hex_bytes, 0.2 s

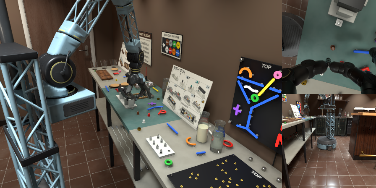R -33 531 1243, 0 100 0, 79 0 61, 4, tips 0 -16 158, 30 95 176, 0 12 160, -30 95 176. Base. Camera 1554, 0 37 93, 100 0 0

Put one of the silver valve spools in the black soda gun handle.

ABB8A87BE7FD7EA8DAFFF800800800800800800800800800800800800800800800
